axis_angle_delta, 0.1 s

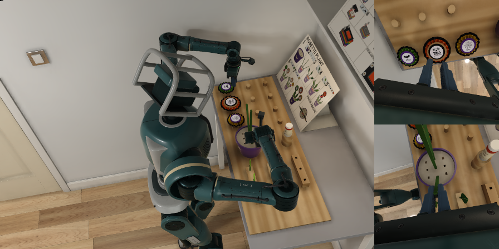R 359 77 215, 3 56 -83, 100 -5 0, 7. L 353 452 201, 0 0 -100, -43 -90 0, 18. Base. Camera 49 -960 1609, 2 65 -76, 98 -15 -10

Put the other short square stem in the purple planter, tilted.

right position: -0.1 0.1 -0.2; rotation: -0.88 0.47 -0.06 0.1; gripper: 1.8
left position: 0.0 0.0 0.0
base: 0.0 0.0 0.0
